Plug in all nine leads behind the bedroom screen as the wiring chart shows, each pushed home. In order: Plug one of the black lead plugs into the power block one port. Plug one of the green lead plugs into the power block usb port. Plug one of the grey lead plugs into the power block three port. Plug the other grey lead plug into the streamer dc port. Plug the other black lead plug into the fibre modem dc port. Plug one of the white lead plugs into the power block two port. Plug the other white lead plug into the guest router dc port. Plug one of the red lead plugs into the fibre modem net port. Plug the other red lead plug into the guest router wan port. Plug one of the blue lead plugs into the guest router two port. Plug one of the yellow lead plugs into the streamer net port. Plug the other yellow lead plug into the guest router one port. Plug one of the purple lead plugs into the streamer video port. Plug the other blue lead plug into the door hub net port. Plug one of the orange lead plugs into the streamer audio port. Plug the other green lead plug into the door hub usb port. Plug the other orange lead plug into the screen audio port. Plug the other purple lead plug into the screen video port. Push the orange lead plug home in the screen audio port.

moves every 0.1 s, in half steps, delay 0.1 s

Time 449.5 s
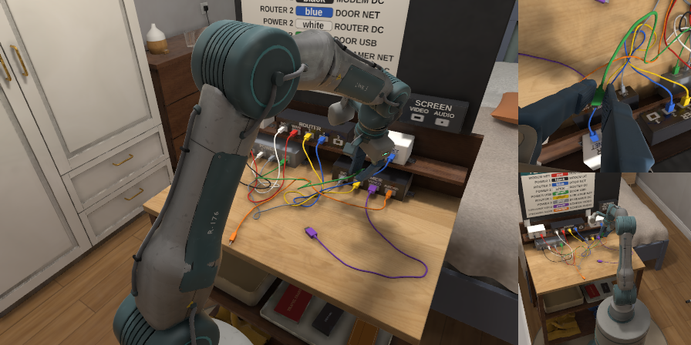C534 R563627437495595529453472584015e499535358

R533494555501442503500
R530498554502448501500
R526512547501464501500
R523524538500482500500
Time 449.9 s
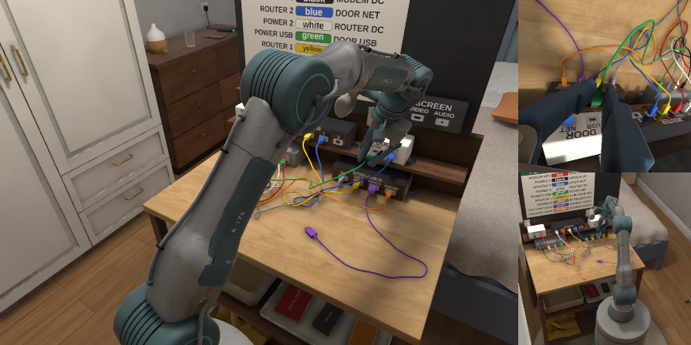C534 R570625449481595524424471558015e513548371

R517524527500494500500
R510512518
R504504509
R501502504
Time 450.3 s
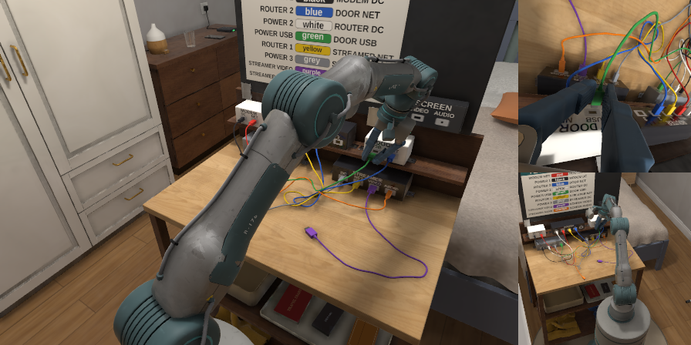C534 R574629455478595522420470551015e519557377

hold
R500502500
hold
hold
